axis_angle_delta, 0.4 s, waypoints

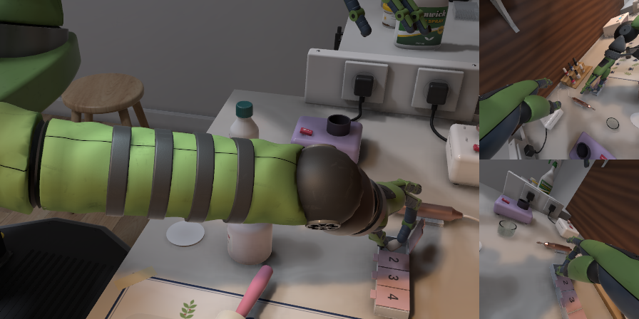R 818 -203 21, 11 17 -98, 51 83 20, 41, tips 22 73 139, 27 162 112, 7 97 143. L 730 65 238, 8 -4 -100, -88 47 -9, 61, tips 25 -87 131, 27 -158 117, 5 -169 124. Camera 783 -752 513, -22 81 -54, 97 26 0

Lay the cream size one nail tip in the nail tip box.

right position: 0.0 0.0 -0.2; rotation: -0.92 0.34 0.21 0.1; gripper: 3.9; thumb: 0.0 0.4 -0.2; index: 0.0 0.0 0.0; middle: 0.0 0.4 0.0
left position: 0.0 0.0 0.0; gripper: 6.2; thumb: 0.0 0.0 0.1; index: 0.0 0.0 0.0; middle: 0.0 0.0 0.1
